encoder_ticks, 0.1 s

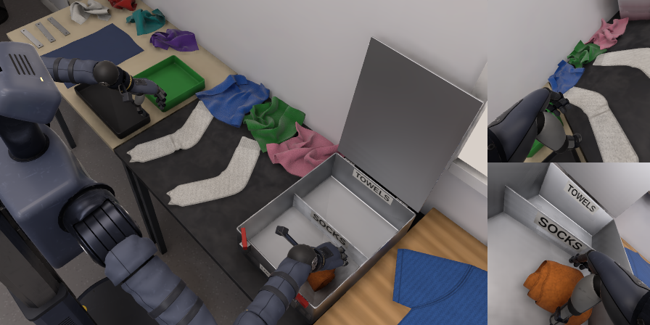R joints 7 62 -23 93 44 -44 29, 512 -458 837, 0 0 -100, 99 -12 0, 96, tips 15 -12 123, 21 106 124, 4 106 125, -12 106 122, -27 102 103. L joints 35 70 -49 126 44 -62 45, 468 269 965, 0 0 -100, -98 19 0, 50, tips 15 -14 124, 21 -79 125, 4 -79 125, -12 -80 121, -28 -82 109. Torso joints 762. Base. Camera -26 -738 2062, 41 46 -79, 73 -68 -1
2127,2753,1790,3104,2546,1545,2375,96,15,-12,123,21,106,124,4,106,125,-12,106,122,-27,102,103,2446,2841,1493,3486,2551,1337,2561,50,15,-14,124,21,-79,125,4,-79,125,-12,-80,121,-28,-82,109,762,0,0,2048

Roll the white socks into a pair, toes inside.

2130,2756,1792,3107,2549,1540,2375,96,15,-12,123,21,106,124,4,106,125,-12,107,122,-28,105,102,2446,2840,1493,3485,2551,1337,2561,50,15,-15,124,21,-80,125,4,-79,125,-12,-79,121,-28,-82,109,762,0,0,2048
